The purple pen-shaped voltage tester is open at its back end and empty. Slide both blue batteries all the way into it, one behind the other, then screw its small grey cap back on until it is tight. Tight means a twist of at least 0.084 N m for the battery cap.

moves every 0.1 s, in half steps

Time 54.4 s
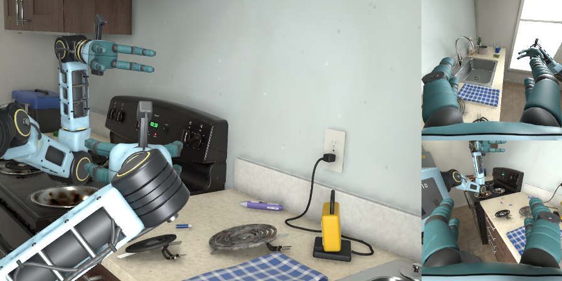C511 R472546449479507597598503521112t519434631i519566631m481566631r481434631e419582383 L453515552571507430430496428112t519566631i519434631m481434631r481566631e410587592

R497500499t500501500i500499500m500499500r500501500 L497498499t500499500i500501500m500501500r500499500
Rt500512500i500488500m500488500r500512500 L506506508500496500500t500488500i500512500m500512500r500488500
L521518525501492502500
Rt500511500i500489500m500489500r500511500 L542536546502484504500t500489500i500511500m500511500r500489500
R497498499t500511499i500490499m500490499r500510499 L559550567503478507500t500489500i500511500m500511500r500489500
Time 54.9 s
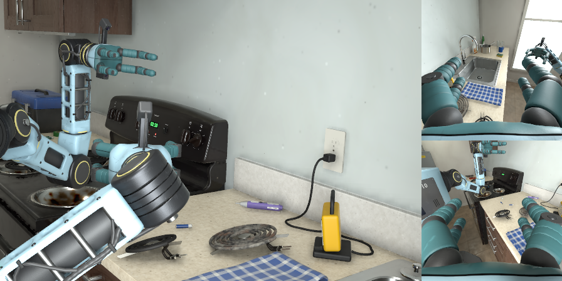C511 R472546449479507597598504521090t519447631i519553632m481553632r481447632e419582383 L458518556575508434434495425091t519553631i519446631m481446631r481554631e410589591

Rt500511500i500489500m500489500r500511500 L572560580504472509500t500489500i500511500m500511500r500489500
Rt500511500i500489500m500489500r500511500 L578564587506470508500t500489500i500511500m500511500r500489500
Rt500512500i500489500m500489500r500511500 L580566588506468508500t500489500i500511500m500511500r500489500
Rt500512500i500489500m500489500r500511500 L580566588506468508500t500489500i500511500m500511500r500489500
Rt500512500i500489500m500489500r500511500 L580566588504468509500t500489500i500511500m500511500r500489500
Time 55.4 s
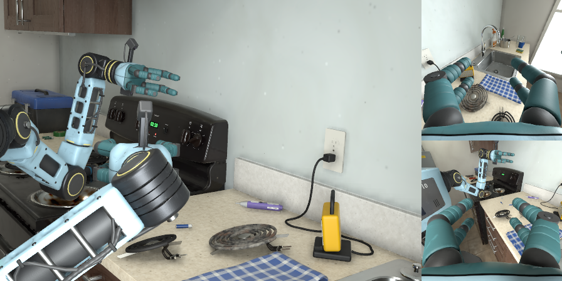C511 R472546449479507597598504521056t519466631i519538631m481538631r481462631e419582383 L474531574585514450450495414057t519535631i519462632m481462632r481538632e407595587

Rt500506500i500488500m500488500r500512500 L581566589504468509500t500495500i500510500m500510500r500490500
Rt500505500i500494500m500494500r500506500 L581566589504466509500t500496500i500505500m500505500r500495500
Rt500504500i500495500m500495500r500505500 L581566589506466508500t500496499i500504499m500504499r500496499
Rt500505499i500494499m500494499r500506499 L581566589506466508500t500490498i500512497m500512497r500488497
Rt500511497i500483496m500483496r500517496 L581566589504468509500t500500499i500501500m500501500r500499500
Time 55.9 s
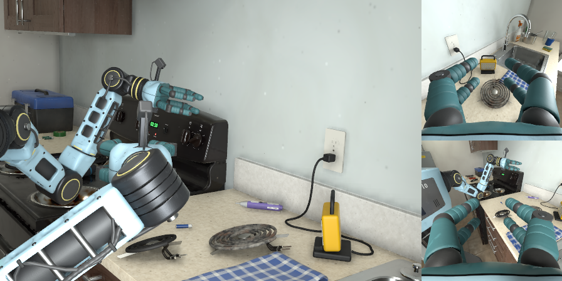C511 R472546449479507597598504521037t519474631i519527631m481527631r481473631e419582383 L492544592593521469470495405036t519525630i519474630m481474630r481526630e404597587

Rt500505499i500493498m500493498r500507498 L580566590504468509500t500503500
Rt500497501i500502501m500502501r500498501 L580566590504468509500t500505501
Ri500507502m500507502r500493502 L580566590504466509500
L581564589504466509500i500499500m500499500r500501500
L581564589504466509500
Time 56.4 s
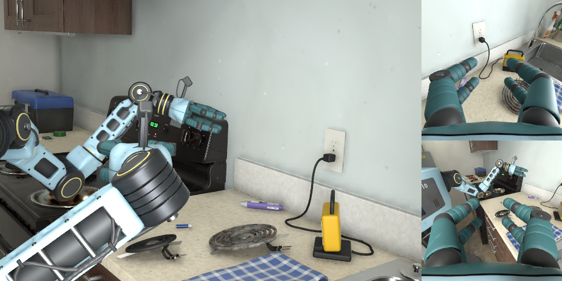C511 R472546449479507597598504521036t519474631i519526631m481526631r481474631e419582383 L509558610596528489490495401044t519530631i519470631m481470631r481530631e405594588

L581564589504468509500e532476507
L580564590504468509500
L580564590504468509500
L580562592505468511500
L579562593503468512500
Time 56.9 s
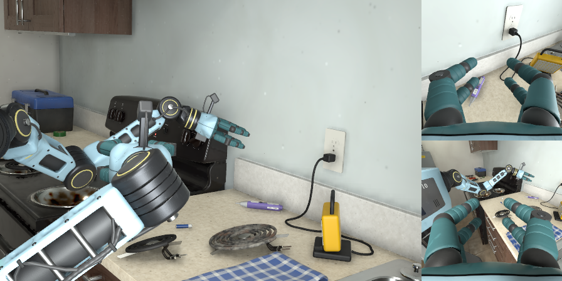C511 R472546449479507598598504521037t519473631i519526631m481526631r481474631e419582383 L526572629593535509510497401044t519530631i519470631m481470631r481530631e413587590

L570554588503470512500e572444496
L558546578503474512500e572446487
L539530557503480510500
L520514532
hold
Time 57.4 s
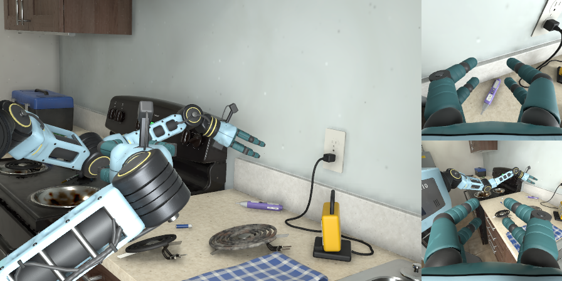C511 R472546449479507597598504521037t519473631i519526631m481526631r481474631e419582383 L536580642589541522524500403044t519530631i519470631m481470631r481530631e425578589

hold
hold
hold
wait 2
R496498495 L496498495
R493498495
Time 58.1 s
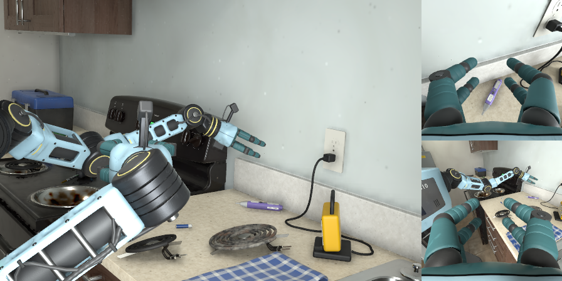C511 R472546449479507597598504521037t519473631i519526631m481526631r481474631e419582383 L536580642588541523525500403044t519530631i519470631m481470631r481530631e425577589

L496496495
hold
L496496497
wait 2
R497500499 L496498497
R497508499e501508502 L496506497e504508498
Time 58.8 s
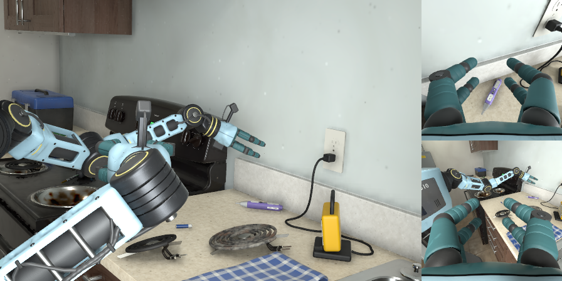C511 R471546448479507597598504521037t519473631i519526631m481526631r481474631e419582383 L536580642588541523525500403044t519530631i519470631m481470631r481530631e425577589

R497524499e501522502 L496520497e504524498
R496542497e501540502 L496540497e504540498
R496558497e499554503 L496556497e501552497
R496562497e499558503 L496562497e501556497
R497558499e501556502 L496558497e502554499
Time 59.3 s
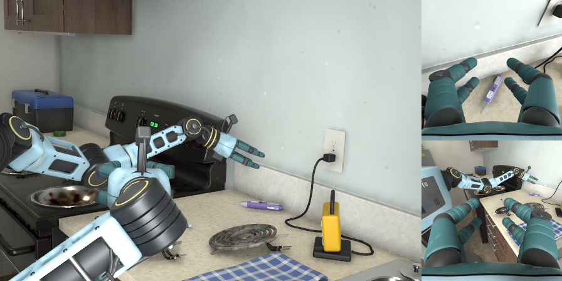C511 R471554448479507597598504521037t519473631i519526631m481526631r481474631e418590383 L536588642588541523525500403044t519530631i519470631m481470631r481530631e425585589

R497556499e501554502 L496556497e502554499
R497554499e503554501 L497552499e504554498
R496556497e503556501 L497554499e504556498
R496558497e503558501 L497554499e504558498
R496560497e503558501 L496558497e502560499
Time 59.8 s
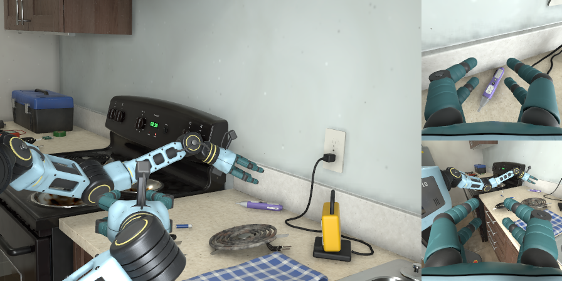C511 R471567448479507597598504521037t519473631i519526631m481526631r481474631e418601383 L536601642588541523525500403044t519530631i519470631m481470631r481530631e425596589

R497554499e504556503 L496552497e502558499
R497542499e505550502 L496542497e504552500
R497526499
hold
R496502497 L496500497
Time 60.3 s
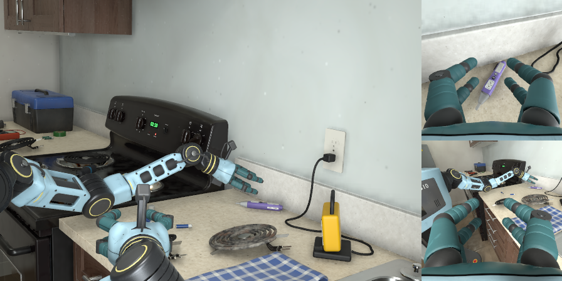C511 R471574449479507597598504521037t519473631i519526631m481526631r481474631e419610383 L536608642588541523525500403044t519530631i519470631m481470631r481530631e425605589

hold
hold
hold
L502508499
L504518500
L508530503
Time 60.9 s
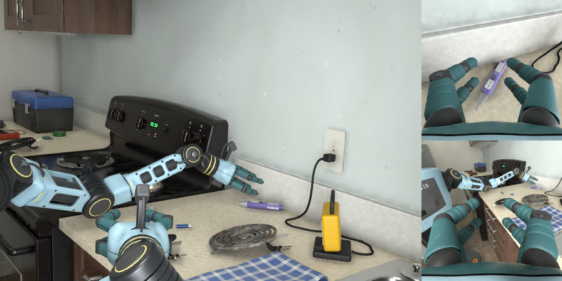C511 R471574448479507597598504521037t519473631i519526631m481526631r481474631e419610383 L536609642588541523525500403044t519530631i519470631m481470631r481530631e426605588

L511538504
L512540505
L511538504
L507534501
L503530501
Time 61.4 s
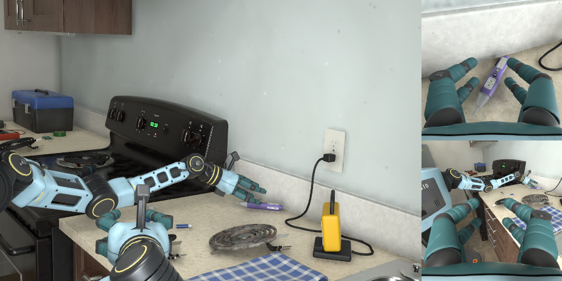C511 R471574448479507597598504521037t519473631i519526631m481526631r481474631e419610383 L539617643588541522525500403044t519530631i519470631m481470631r481530631e428605587

L500522500
L496516497
L494508492501504502500
L490504485500510504500
L489498481498514505500
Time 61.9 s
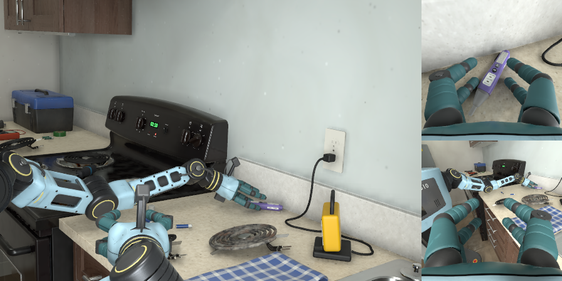C511 R471574448479507597598504521037t519473631i519526631m481526631r481474631e419610383 L539621642588542521523500403044t519530631i519470631m481470631r481530631e428606586

L487496477499516507500
L487496477499516507500
L485498478499516507500
L485498478497516508500
L487498477499514507500
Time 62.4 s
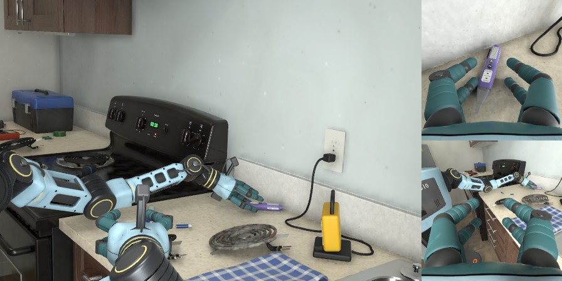C511 R471574448479507597598504521037t519473631i519526631m481526631r481474631e419610383 L537621638588546511512500401044t519530631i519470631m481470631r481530631e427606588

L489496483498510505500
hold
hold
L496498497500502500500
hold
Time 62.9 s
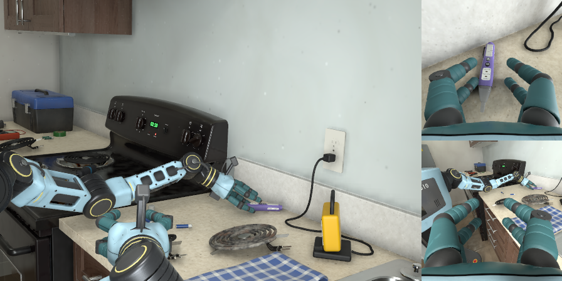C511 R471574448479507597598504521037t519473631i519526631m481526631r481474631e419610383 L536621636587548507508500400044t519530631i519470631m481470631r481530631e426605588

hold
hold
L496496500t500495500i500505500m500505500r500495500
L493494503
Lt500495500i500505500m500505500r500495500
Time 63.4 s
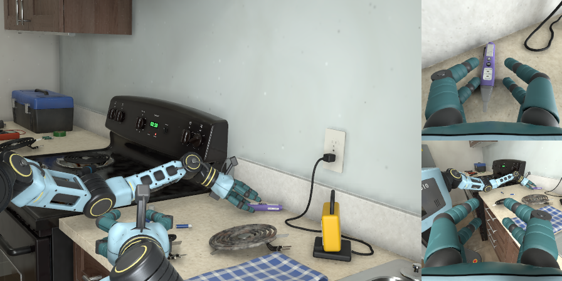C511 R471574448479507597598504521037t519473631i519526631m481526631r481474631e419610383 L536621637587548507507500400037t519526631i519473631m481473631r481527631e426605588

Lt500497499i500505499m500505499r500495499
Lt500489497i500517495m500517495r500483495
Lt500495499i500507498m500507498r500493498
Lt500490497i500515495m500515495r500485495
Lt500505502i500493502m500494502r500506502
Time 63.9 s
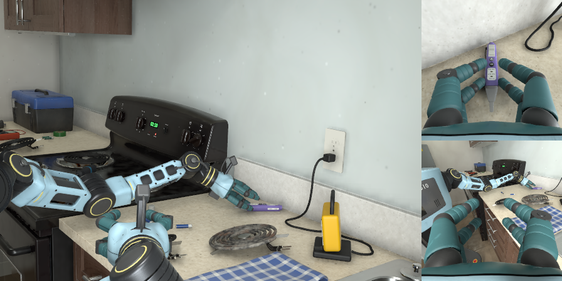C511 R471574448479507597598504521037t519473631i519526631m481526631r481474631e419610383 L536620637587548507508500400016t519518629i519485628m481482629r481518629e426605588

Lm500493502r500507502
Lm500492502r500508502
Lm500497501r500504501
L495498498r500500501
Lm500501500r500499500
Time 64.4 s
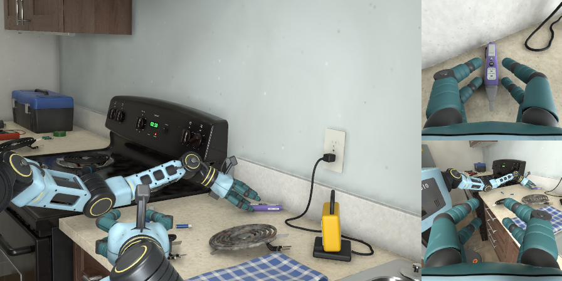C511 R471574448479507597598504521037t519473631i519526631m481526631r481474631e419610383 L535620637587548507508500400029t519523631i519478631m481476631r481524632e426605588

hold
Lm500501500
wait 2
Lm500509501r500491501
hold
Lm500509501r500491501
Lm500511499r500489499
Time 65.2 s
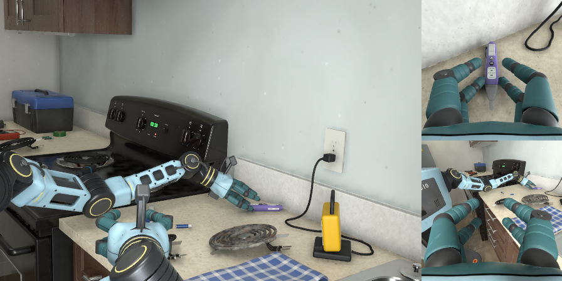C511 R471574448479507597598504521037t519473631i519526631m481526631r481474631e419610383 L535620637587548507508500400030t519523631i519477631m481482633r481518633e426605588

Lm500512498r500488498
Lm500513497r500487497
L499498498
hold
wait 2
L496494497
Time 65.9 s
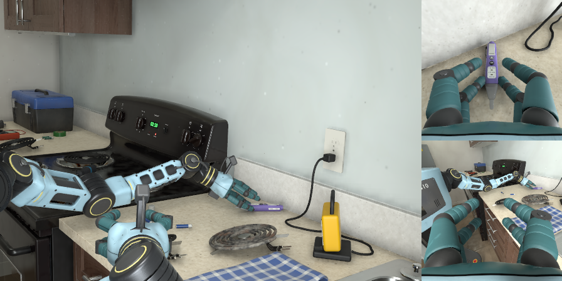C511 R471574448479507597598504521037t519473631i519526631m481526631r481474631e419610383 L535620637587548507508500400030t519523631i519477631m481482634r481518634e426605588

L496486495
L492476493
L489464492e496502502
R496500497 L486450489
L485440487
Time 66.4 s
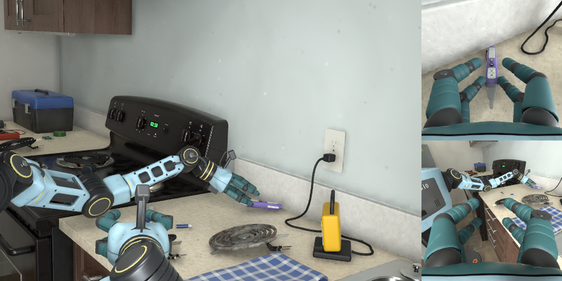C511 R471574448479507597598504521037t519473631i519526631m481526631r481474631e419610383 L534615636587548507508500400030t519523631i519477631m481483634r481517634e425605589

L486440489
L487446491
L490464494500500500500
hold
L496490497
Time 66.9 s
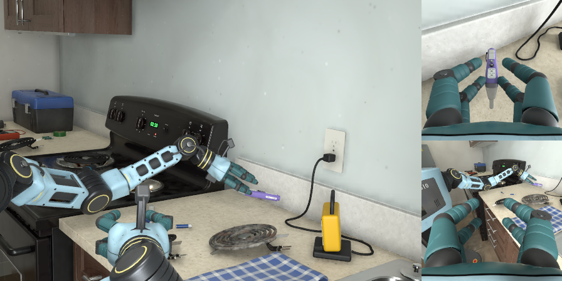C511 R471574448479507597598504521037t519473631i519526631m481526631r481474631e419610383 L533607635587548507508500400030t519523631i519477631m481483634r481517634e424603591

hold
L496496497
hold
R496498497 L496498497
R496492497e501492502 Le505498496
R497486499e501486502 Le502494495
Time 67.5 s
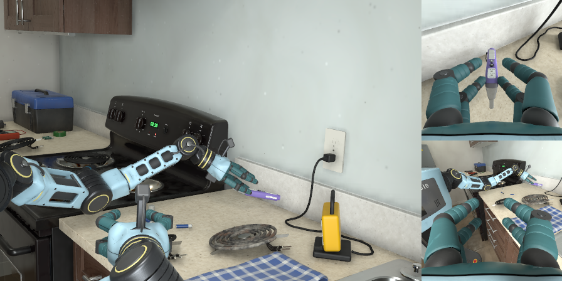C511 R471573448479507597598504521037t519473631i519526631m481526631r481474631e419610383 L533607635587548507508500400030t519523631i519477631m481483634r481517634e424603591

R497476499e501476502 Le502488495
R497470499e501470502 L496500497e499482494
R496462497e501462502 Le497478495
R496456497e501456502 Le497474493
R496450497e501450502 Le497470493
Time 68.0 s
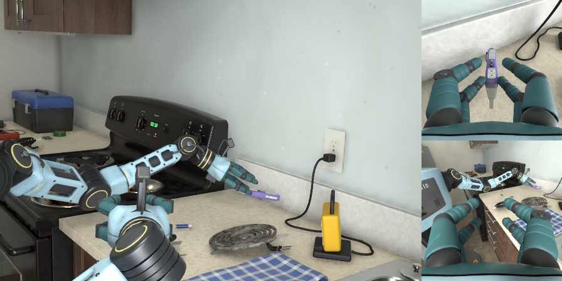C511 R471567448479507597598504521037t519473631i519526631m481526631r481474631e419604383 L533607635587548507508500400030t519523631i519477631m481483634r481517634e423600590

R497446499e501446502 Le498466492
R497444499e501444502 Le500464491
R497444499e501444502 Le500462491
R496444497e501444502 Le502460490
R496446497e501446502 Le502460490
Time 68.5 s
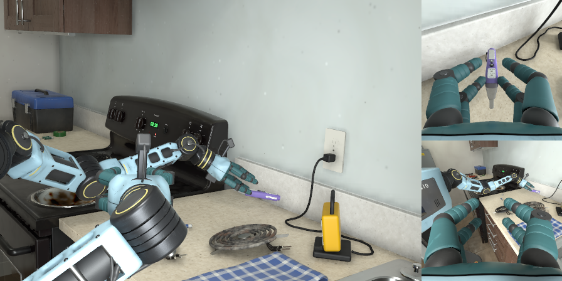C511 R471555449479507597598504521037t519473631i519526631m481526631r481474631e419593383 L533607635587548507508500400030t519523631i519477631m481483634r481517634e422593588

R496450497e501448502 Le504462489
R497454499e503454501 L496496497e505466491
R497460499e503460501 Le505470491
R496466497e503468501 Le505474493
R496474497e503474501
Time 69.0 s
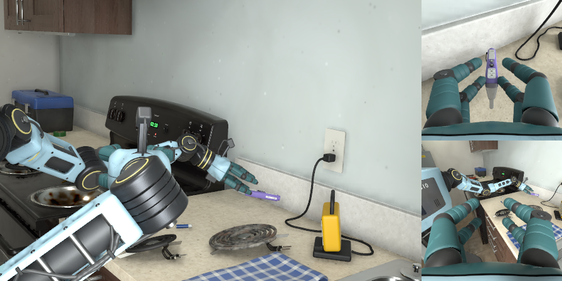C511 R471547449479507597598504521037t519473631i519526631m481526631r481474631e418584383 L533607635587548507508500400030t519523631i519477631m481483634r481517634e422587587

R496484497
hold
hold
hold
R498504505503502507500 L488486490
R501510515506506517500 L481476483
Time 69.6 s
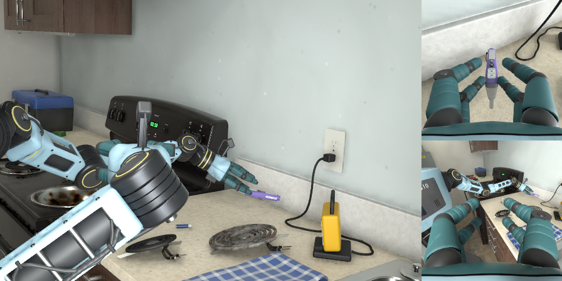C511 R472546449479507598598504521037t519473631i519526631m481526631r481474631e418582383 L532607635587548507508500400030t519523631i519477631m481483634r481517634e422586586

R502520528510510531500 L470466470
R501526535514512538500 L464460458496500500500
R504532540517514543500 L467466432484502503500
R505532542517514545500 L472474407472502507500
R507532541516514546500 L478482386462504509500e479528488
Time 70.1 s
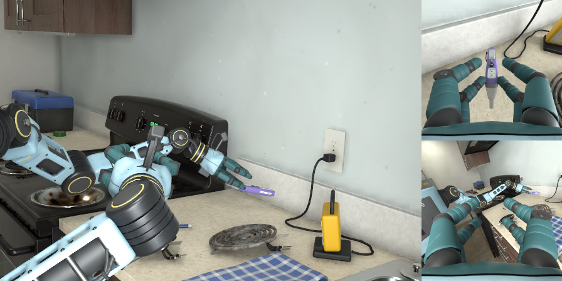C511 R473551456487494599595527515037t519473631i519526631m481526631r481474631e414590384 L527600625587550504508494401030t519523631i519477631m481483634r481517634e413590588

R507532541516514546500 L478486377456504510500
R508534543516514546500 L476484374452506512500
R506534544516514546500 L475482374451508513500
R506532544516514546500 L473478375452510515500
R506532544516514546500 L471478376452512515500e502518481
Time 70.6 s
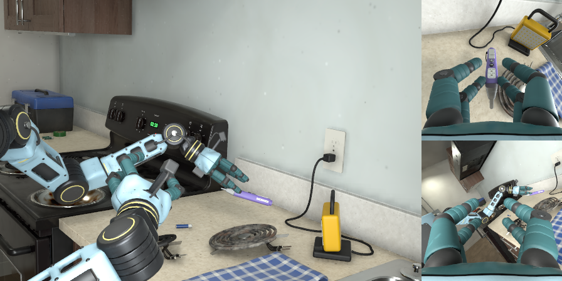C511 R475557465500481598583554511037t519473631i519526631m481526631r481474631e409598387 L522598601582555485507465407030t519523631i519477631m481483634r481517634e410596586

R507532546516514546500 L469476377454512516500e506520479
R508532545516514546500 L469474377454512516500e508520476
R509534547516514546500 L467472378454512516500
R509532547516516546500 L466470379452512516500
R510532548516514546500 L465470382453514518500
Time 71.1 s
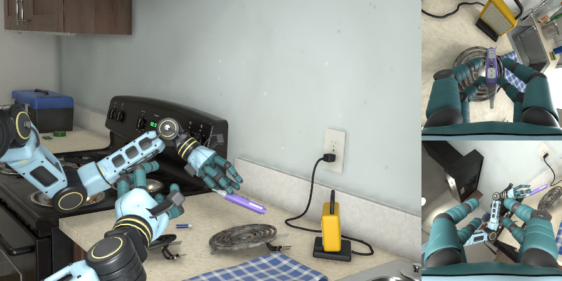C511 R478564475517473595563577511037t519473631i519526631m481526631r481474631e403604390 L516593577574555463506438422030t519523631i519477631m481483634r481517634e410600581

R510532548516514546500 L465468382453514518500e514518473
R512534548514514547500 L465468382455514517500e516518470
R513534549514514547500 L465468382455514517500e516520468
R515532548514514547500 L463466382456514519500e515520466
R516532550514514547500 L461464383456514519500
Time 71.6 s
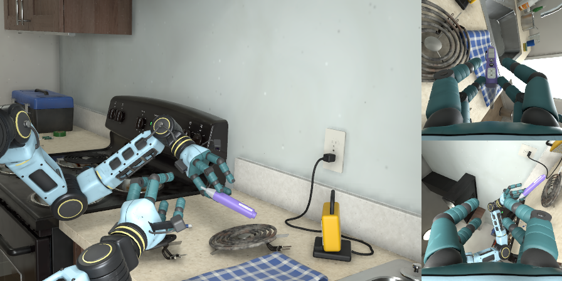C511 R482571485535471589537592515037t519473631i519526631m481526631r481474631e401607394 L509587553564549441510419443030t519523631i519477631m481483634r481517634e412603576

R519532553514514547500 L461464383456514519500
R520534555514514547500 L462466385456514519500
R523534556514514547500 L465468397460514517500
R528534558512514548500 L470472415467512514500
R532534560512514548500 L479480443478508509500e509512473
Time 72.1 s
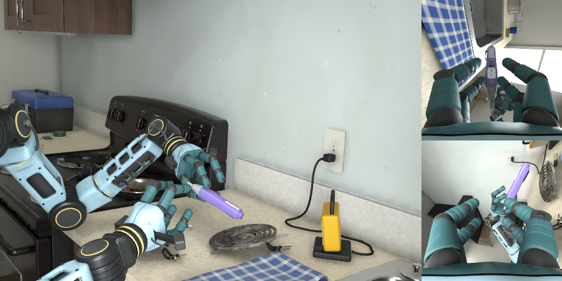C511 R487578496551476583507597523037t519473631i519526631m481526631r481474631e406605396 L502581532553538424517408466030t519523631i519477631m481483634r481517634e413607569

R537536562509514547500
R539536557508514543500e569446522
R535530550504512536500
R525520532
R512510516499504512500
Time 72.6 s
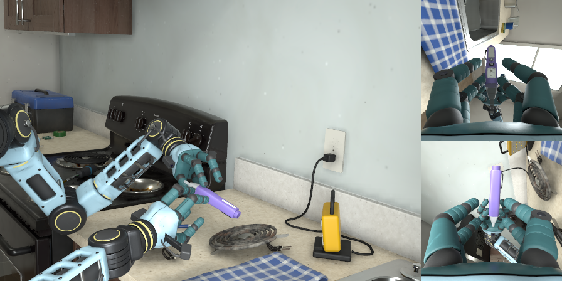C511 R495584507563487577483594530037t519473631i519526631m481526631r481474631e418596400 L501580528551535421519406471030t519523631i519477631m481483634r481517634e414608567

hold
hold
hold
hold
hold
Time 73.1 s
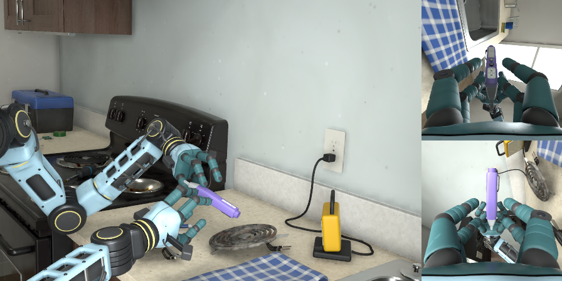C511 R495585508564488576482594529037t519473631i519526631m481526631r481474631e419595401 L501579528550535421518406471030t519523631i519477631m481483634r481517634e414608567

hold
R497496499
L499500498
R497496499
hold
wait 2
